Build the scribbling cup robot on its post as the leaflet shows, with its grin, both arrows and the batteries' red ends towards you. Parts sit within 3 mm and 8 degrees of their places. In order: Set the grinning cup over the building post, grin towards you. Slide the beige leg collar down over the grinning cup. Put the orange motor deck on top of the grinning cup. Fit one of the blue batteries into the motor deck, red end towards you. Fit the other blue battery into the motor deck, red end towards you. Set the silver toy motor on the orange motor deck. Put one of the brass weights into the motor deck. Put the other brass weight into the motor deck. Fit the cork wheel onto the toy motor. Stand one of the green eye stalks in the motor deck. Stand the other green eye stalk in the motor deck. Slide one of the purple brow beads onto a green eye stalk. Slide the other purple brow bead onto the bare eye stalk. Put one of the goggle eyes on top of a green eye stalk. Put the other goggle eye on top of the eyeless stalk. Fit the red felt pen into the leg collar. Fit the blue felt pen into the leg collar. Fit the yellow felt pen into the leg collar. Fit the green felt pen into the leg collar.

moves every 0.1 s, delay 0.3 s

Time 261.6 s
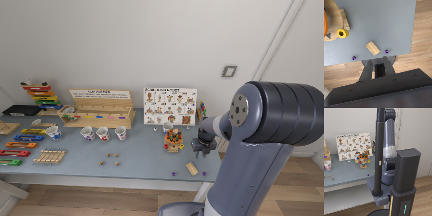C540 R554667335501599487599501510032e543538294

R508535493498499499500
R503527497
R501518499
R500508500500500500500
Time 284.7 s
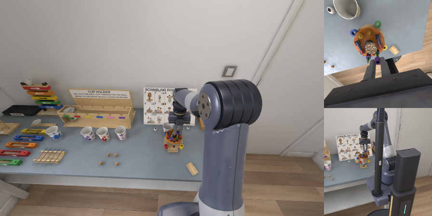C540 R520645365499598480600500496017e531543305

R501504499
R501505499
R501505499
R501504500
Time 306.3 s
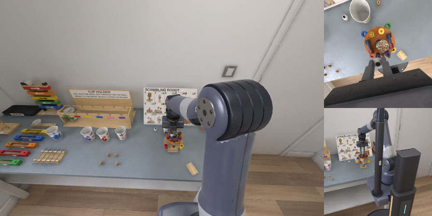C540 R512648365500600500600500496023e529540298

R500502498502500499500
R499502497503500499500
R499504497503500499500
R500506498
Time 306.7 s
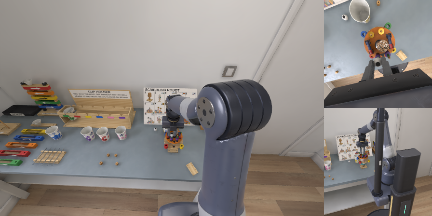C540 R512648365500600500600500496023e529540297

R500508498
R500509498
R501509498
hold
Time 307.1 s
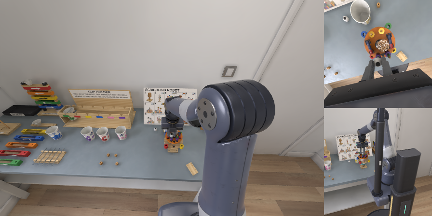C540 R511648364501600504600499495023e528539296

hold
hold
R501503500
R502499500497500500500
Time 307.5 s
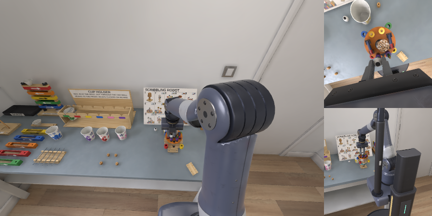C540 R511649364501600504600499495023e528539297

R502498501497500501500
R502498501497500501510
R502499501499500501506
hold
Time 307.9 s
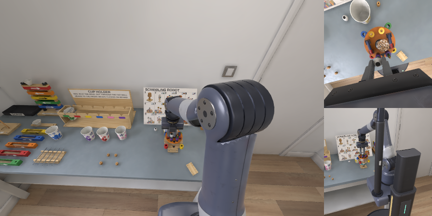C540 R512648364500600501600500495023e529539297

R501499499500500500500
R500497499
R500488499
R500478500
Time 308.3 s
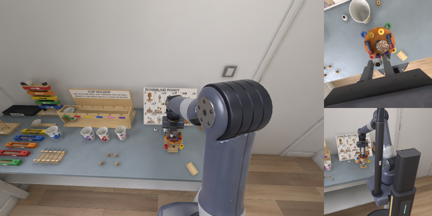C540 R512648365500600500600500496029e529540298

R499472503500498500500
R497474507500496500509
R492486516500492500500
R487501524500487500500
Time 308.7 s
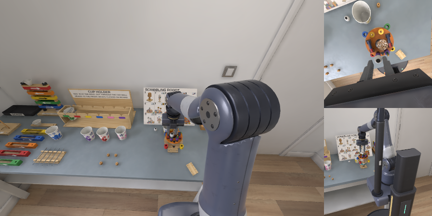C540 R512640365500600500600500497029e530538294

R483517531500484500500
R481526534500482500500
R479530536500480500500
R479530537500480500500
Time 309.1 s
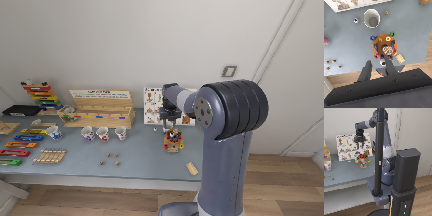C540 R505641377500600500598500518038e527542302

R480530537500481500500
R480530536501481500500
R480531537501480500500
R480531537501480501500
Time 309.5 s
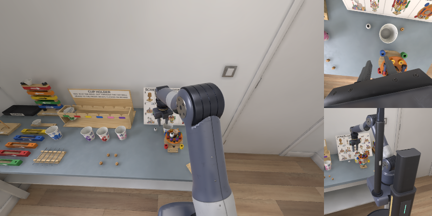C540 R497653391500600499591500542038e520555320

R482534533501483501500
R484538528501485500500
R489539519501490500500
R495536510501494500500
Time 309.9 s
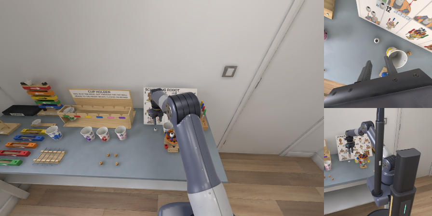C540 R488670408500600499573500568038e514573334

R499527504
R500517501
R501507499
R501502499
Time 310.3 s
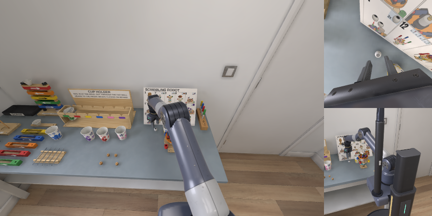C540 R485683412500600500567500574038e510586340

R501499499
hold
hold
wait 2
R501498499
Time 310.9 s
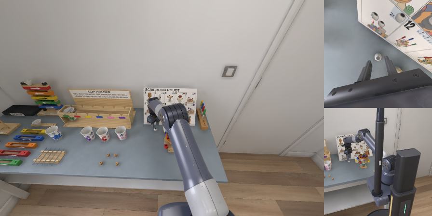C540 R485685412500600500568500574038e510587341

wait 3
R501506499
R502514499499500501500
R502519499
R501519499
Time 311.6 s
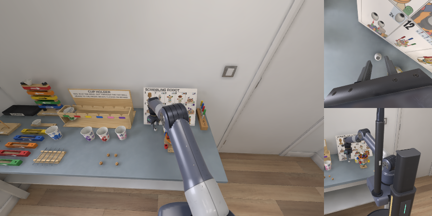C540 R485686412500600500568500574038e510588341

R500514499
R500508499
hold
hold
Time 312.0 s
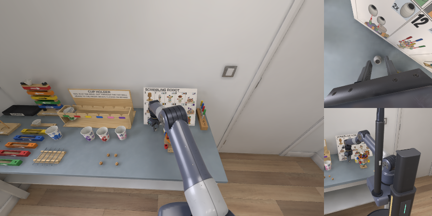C540 R486693412499600499568501574038e510593343

R501499499501500500462
hold
R501499499500500500500
hold
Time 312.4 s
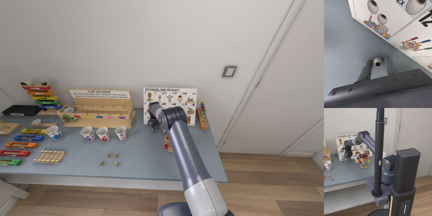C540 R486695412499600499568501574038e510593343

hold
hold
hold
hold
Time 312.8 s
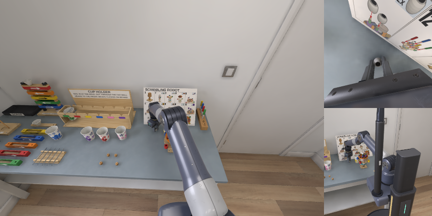C540 R486695412500600500568501574023e510593343

R500492499
R500483499
R501470498
R503461496
R506453493
R510451488
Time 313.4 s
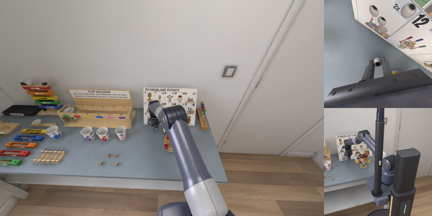C540 R486688412500600500568500574023e510589341

R515454480
R519460473
R523465467
R526470465
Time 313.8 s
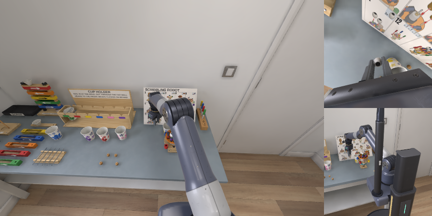C540 R489668407499600500567500574023e514573334

R527471464
R526471463
R527471462499500500500
R527471462
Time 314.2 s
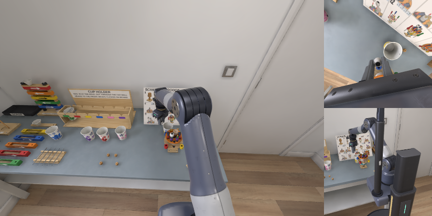C540 R500654393499600500568500574023e521556321

R527471463
R526474464
R523483469
R519495475
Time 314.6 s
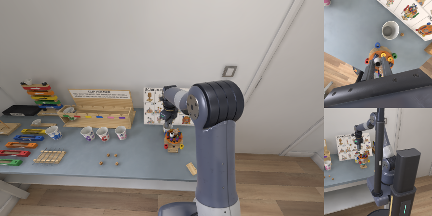C540 R512641375499600500568501574023e528543304

R512510483
R507520490
R503518496
R502510499
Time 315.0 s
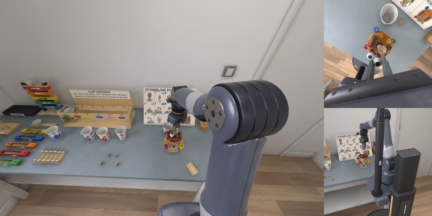C540 R519640366499600500568501574023e532538294

R501503500
hold
R500500499
hold
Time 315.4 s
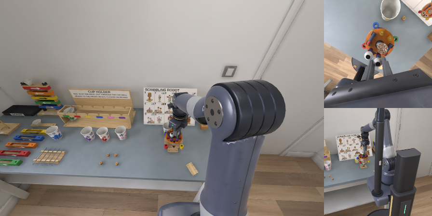C540 R520645365499600499568501574023e532539296

hold
R502500498
R503501497500500501500
R503502498
R502502499
R501502499
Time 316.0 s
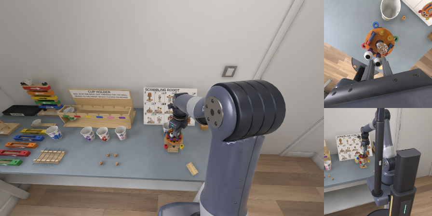C540 R520645365499600499568501574023e532539296

R501503499
hold
R500502500
hold
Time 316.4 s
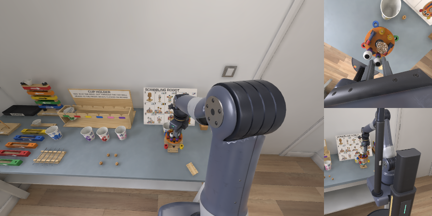C540 R520647364499600499568502574023e532539296

hold
R501500499
hold
hold
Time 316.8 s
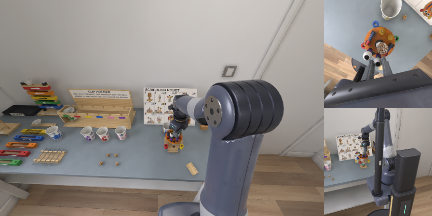C540 R520647364499600499568502574023e532539297

hold
R500500500
R501501499
R501502498502500501500
R502503497503500501500
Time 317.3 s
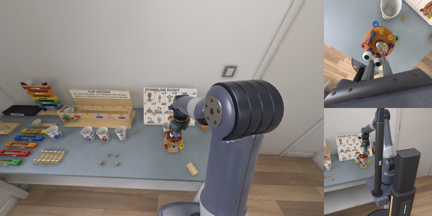C540 R520648364499600499568502574023e532539297

R502504497503500501500
R501505498
R501507499
R501509498
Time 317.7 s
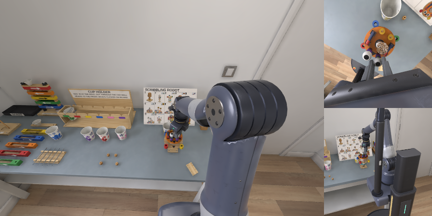C540 R521648364497600503568499574023e532538295

R501509498
hold
hold
hold
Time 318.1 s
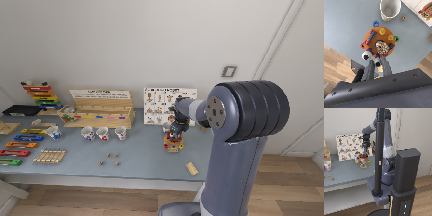C540 R521649364497600504568499574023e532538296

R500503500
R500499501497500499500
R500498501497500499500
R499498502498500499510
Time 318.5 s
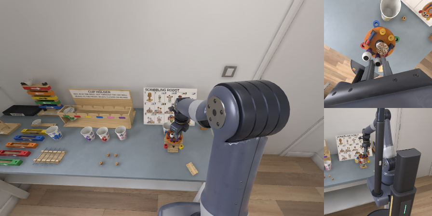C540 R521649364497600503568499574023e532538295

R500499501499500499506
hold
hold
R500497499
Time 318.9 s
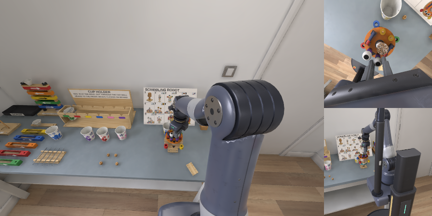C540 R520648364499600500568501574029e532539297

R500488499
R501478499
R502474497502500501500
R502477496503500502500
